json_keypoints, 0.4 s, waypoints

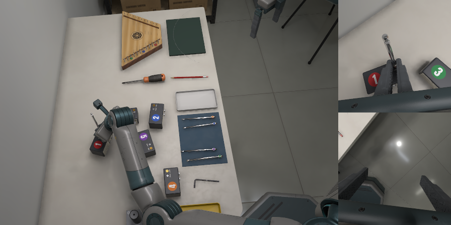R 721 -334 212, 0 0 -100, 0 -100 0, 128. L 855 445 72, 54 20 -82, 36 -93 1, 10. Camera 227 550 1126, 41 -30 -86, -64 -77 -4
{"right": {"points": [720.9, -333.8, 332.5, 720.7, -259.8, 212.5, 720.6, -407.8, 212.5]}, "left": {"points": [789.9, 420.4, 169.9, 860.3, 431.1, 72.2, 849.5, 458.7, 71.9]}}

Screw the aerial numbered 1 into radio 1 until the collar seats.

{"right": {"points": [721.1, -333.5, 332.4, 721.0, -259.6, 212.4, 720.9, -407.6, 212.5]}, "left": {"points": [791.8, 418.6, 171.2, 859.0, 435.7, 72.7, 851.3, 454.1, 72.7]}}
